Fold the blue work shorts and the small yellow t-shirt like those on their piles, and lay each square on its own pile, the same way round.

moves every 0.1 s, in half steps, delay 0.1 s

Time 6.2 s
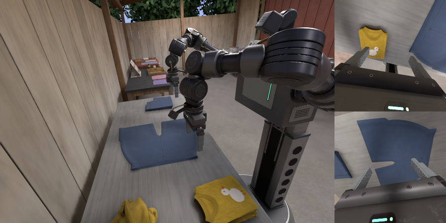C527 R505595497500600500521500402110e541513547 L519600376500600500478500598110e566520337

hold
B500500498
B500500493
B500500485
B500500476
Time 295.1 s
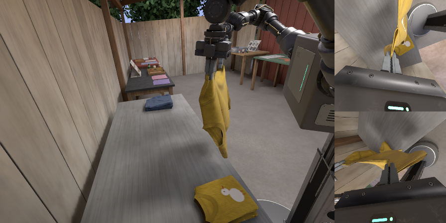C527 R568553467475579445533561572003e645491533 L536545396491600505584510447003e546467330

hold
hold
hold
hold
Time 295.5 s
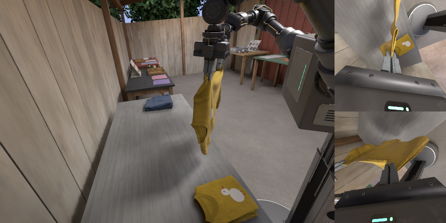C527 R568553467475579445533561572003e645491533 L536545396491600505584510447003e545467330

hold
hold
hold
hold
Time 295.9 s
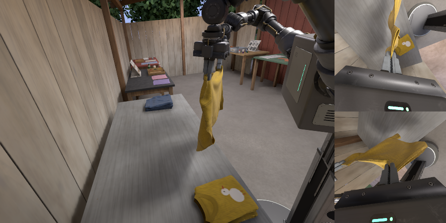C527 R567553467475579445533561572003e645491533 L535545397492600505584509447003e545467330

R505502497 L505502497
R505508497 L505508497
R509514499 L508514496
R512518495 L512518495
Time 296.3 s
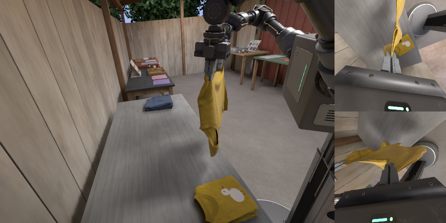C527 R568554467475579445533561572003e645491533 L537546396491600505584510447003e545468330

R514522494 L515522492
R516526495 L515524492
R513526498 L513526493
R507524498 L508526496
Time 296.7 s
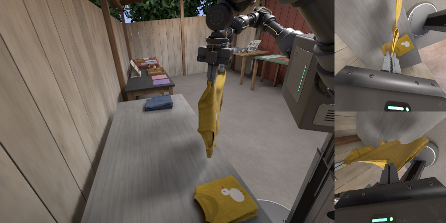C527 R571558466475579445533561572003e646494535 L539550395491600505584510447003e543470329

R499524502 L499524502
R492524504 L492522504
R486524506 L484522505
R479524508 L479524508
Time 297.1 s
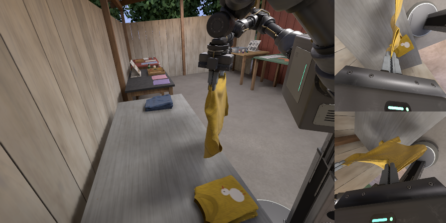C527 R571564466475579445533561572003e645496536 L539555395492600505584510447003e541472330

R476522511 L476524509
R473522512e478504495 L476524511
R473524512 L473522512
R474522511 L473522512
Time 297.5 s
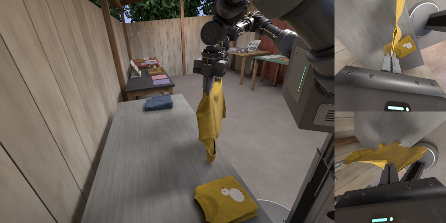C527 R566569468475579445533561572003e640498536 L535561397492600504584509447003e537476333

R473522512 L471522512e491510516
R468522515 L469522513
R465522516 L465522516
R465522516 L465522516
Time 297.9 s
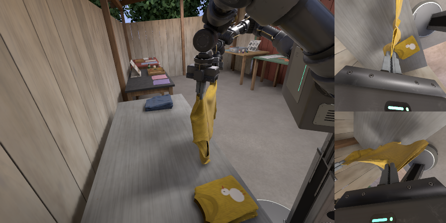C527 R560574471475579445533561572003e635500535 L528565400492600504584509447003e535479337

R464522516 L464522516
R464522516 L464522516499500502500
R466524514e473528500 L466524514
R468524515e475530500 L468524515
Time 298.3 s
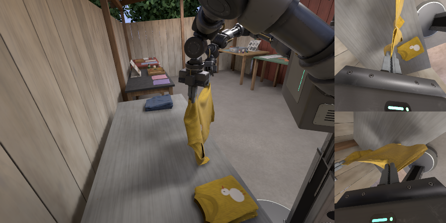C527 R552579474475579445533561572003e629503534 L520570403492600504584509447003e532483341

R468526515 L468526515
R466528514 L466526514
R466532514 L464530514
R464534516 L464534516
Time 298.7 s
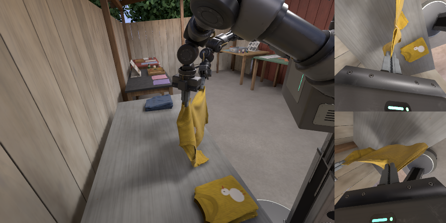C527 R545584478475579445533561572003e623509533 L513576407491600504584510447003e529487345

R463536518 L464536516
R463536518 L463536518
R463536518 L463538518
R462538515 L463538518e493526527
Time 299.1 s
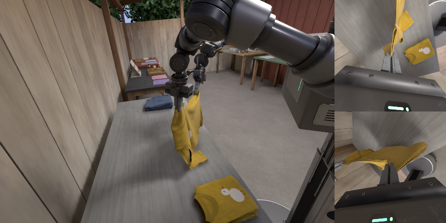C527 R538592481475579445533561572003e616514531 L505583410491600504584509447003e527494350

R464538516 L462536515
R464538516 L464538516
R464536516 L466536514
R465536516 L466534514
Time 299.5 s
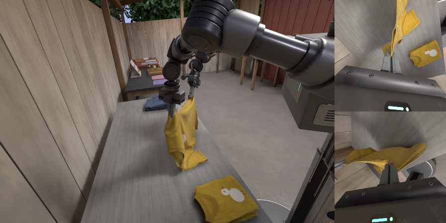C527 R530600485475579445533561572003e608520528 L497592414491600504584509447003e525500357

R470534514 L469534513
R471530512 L470532514
R474528511 L475528513e493538517
R477524512 L478524510
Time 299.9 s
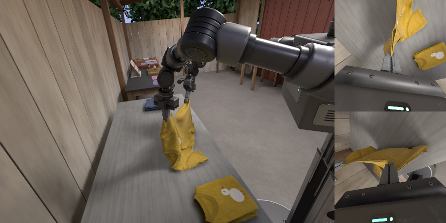C527 R523607488475579445533561572003e602525524 L491599417491600504584509447003e524507362

R481520509 L481520507
R486516506 L483516507
R491512503 L490512505
R494506505 L495506503
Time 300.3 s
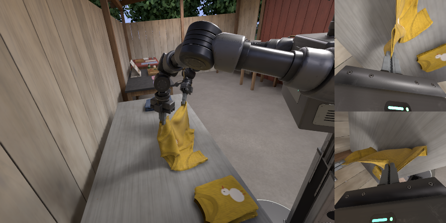C527 R518612490475579445533561572003e598530521 L486604419491600504584510447003e523513366

R497504501
hold
hold
hold
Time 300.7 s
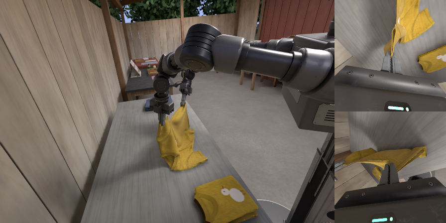C527 R517613490475580445533561572003e597531520 L485605419491600504584510447003e523514366

L500500500
hold
hold
hold
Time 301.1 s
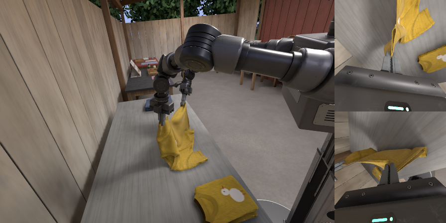C527 R517613490475580445533561572003e597531520 L485605419491600504584510447003e523514366

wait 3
R503498499 L503500499
R505498497 L505500497 B502500500
R507500498 L505498497 B503500500
R505500497 L505498497 B504500500
R508500496 L508500496 B505500500
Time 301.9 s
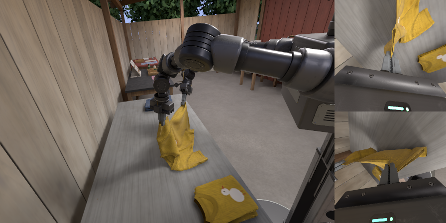C527 R518613490475580445533561572003e597530521 L485605419491599504584510447003e523514366

R510500495 L512500495 B506500500
R512500495 L513500493 B506500500
R514498494 L515500492 B507500500
R517498493 L517498493 B508500500
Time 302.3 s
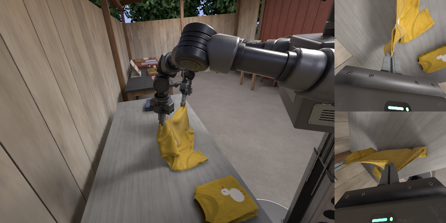C527 R518613490475580445533561572003e597530523 L486605419491599504584510447003e520513365

R518500491 L517498493 B510500500
R519500491 L518500491 B511500500
R519500491 L519502491 B511500500
R520500490e512486508 L522502490 B511500500
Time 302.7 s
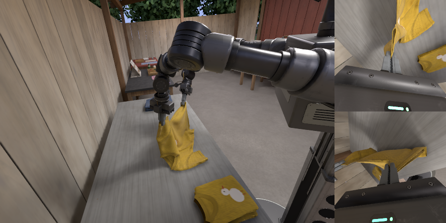C527 R518613490475579445533561572003e596529527 L485605419491599504584510447003e516512364

R524498489e512488508 L524498489 B512500500
R526498489 L525498487 B513500500
R526500489 L524500489 B514500500
R526502489 L527502488 B515500500
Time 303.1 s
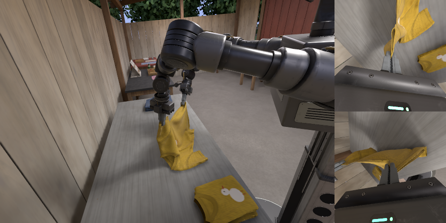C527 R518613490475580445533561573003e594527532 L486605419491599504584510447003e510511362

R527500488 L527500488 B515500500
R528500486 L530498486 B516500500
R530498486 L530498486 B516500500
R531498487 L530500486 B516500500
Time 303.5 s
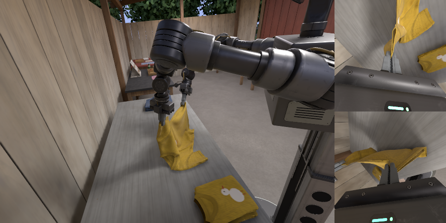C527 R517613490475580445533561572003e592526537 L486605419491599504584510447003e504510361

R531500487 L532500485 B517500500
R532500485 L531500487 B517500500
R532500485 L531500487e502490488 B517500500
R532500485 L532500485 B517500500
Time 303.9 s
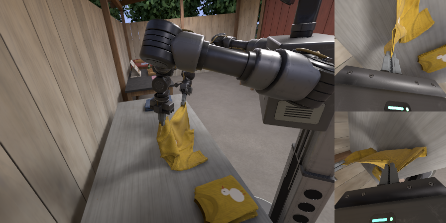C527 R518613490475580445533561572003e590526543 L486605419491599504584510447003e497509361

R532498485 L535498484 B518500500
R531498487 L532498485 B518500500
R532498485 L531500487 B517500500
R532500485e515492507 L532500485 B517500500
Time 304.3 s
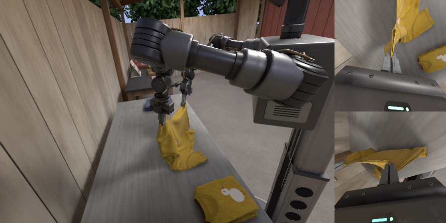C527 R518613490475580445533561573003e587526549 L485605419491599504584510447003e490507362

R532500485e515492507 L532500485 B517500500
R532500485 L532500485 B518500500
R532500485 L532500485 B518500500
R530500486 L530500486 B517500500
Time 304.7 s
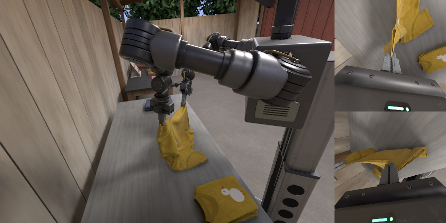C527 R518613490475580445533561572003e584525553 L486605419491599504584510447003e483507363

R529500488 L530500486 B516500500
R531498487 L531498487 B516500500
R531498487 L530498486 B515500500
R530498486 L528500486e504490501 B515500500
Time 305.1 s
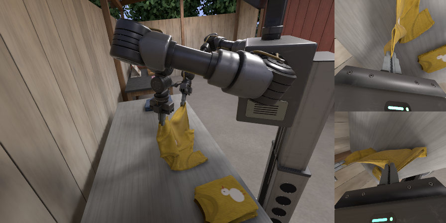C527 R518613490475580445533561572003e581525558 L485605419491599504584510447003e477506365

R525500487 L527500488 B514500500
R524500489 L524500489 B514500500
R524500489 L524500489 B513500500
R522500490 L524500489 B513500500
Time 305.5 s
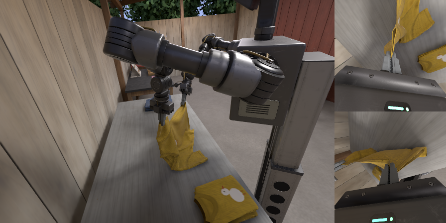C527 R518613490475580445533561572003e578526562 L485605419491599504584510447003e472505367

R523500488 L522498490 B512500500
R522500490 L519498491 B511500500
R519500491 L519500491 B510500500
R519498491 L519500491 B510500500
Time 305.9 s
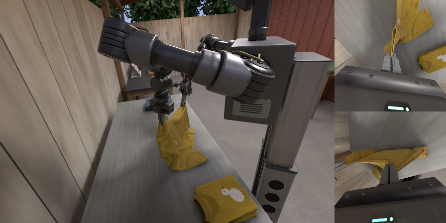C527 R517613490475580445533561572003e576526565 L485605419491599504584510447003e467504370

R517498493 L518500491 B509500500
R514500494e501492498 L513500493 B508500500
R513500493e502492501 L513500493 B506500500
R510498495e504498501 L510500495 B505500500
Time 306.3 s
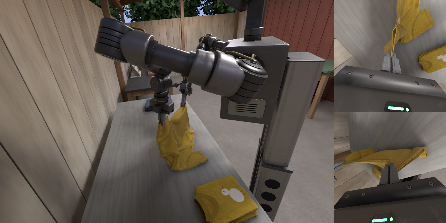C527 R517613490475579445533561572003e573526567 L485605419491600504584510447003e464504372

R510500495e502502501 L510498495 B505500500
R508500496e502502501 L509498497 B504500500
R505500497e502502501 L505500497 B503500500
Re502500501 L503500499
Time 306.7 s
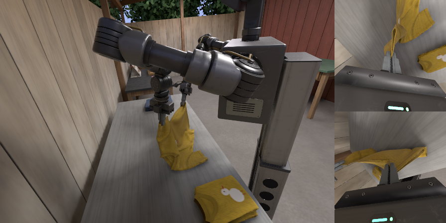C527 R517613490475580445533561572003e572526568 L485605419491600504584510447003e462504373

hold
L503500499
hold
hold
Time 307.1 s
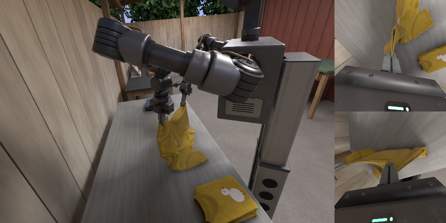C527 R517613490475579445533561572003e572526568 L485605419491600504584510447003e462504374

hold
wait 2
R497502501 L497502501
R495504503e503514503 L495504503
R490508505e501520503 L488510505500502500500
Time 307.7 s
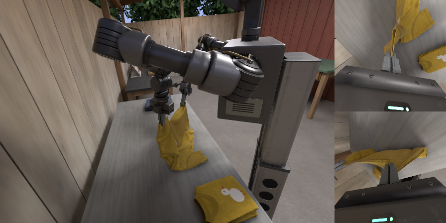C527 R517613490475580445533561572003e572526568 L485605419491600504584510447003e462504374

R485514508e494520498 L483514507
R479518508e492520500 L479518508
R474520511e487518496 L476520509
R471522512e483512495 L473522512500502500500
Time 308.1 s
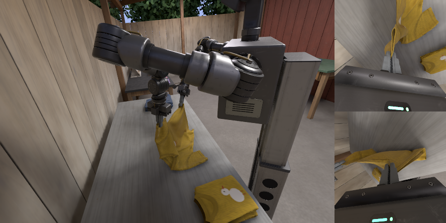C527 R513616492475579445533561572003e571530568 L481608421491600504584510446003e461507374

R470526514 L470526514
R468530515 L468528515500502500500
R466530514 L465530516
R466530514 L464530516500502500500
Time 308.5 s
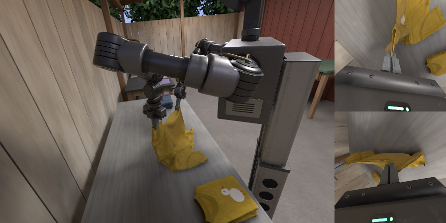C527 R507622495475579445533561572003e567533567 L475614424492600504583509445003e459512374

R465530516 L464530514
R465530516 L466530514500502500500
R466530514 L468530515
R469528513 L468528515500502500500
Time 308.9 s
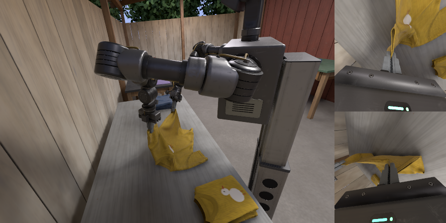C527 R499629498475579445533561572003e562537565 L467621427492600504583509444003e458518375

R470526514 L470526514
R473526512 L473526512
R474526511 L474526511500502500500e499516510
R473526512 L474526511e500512513
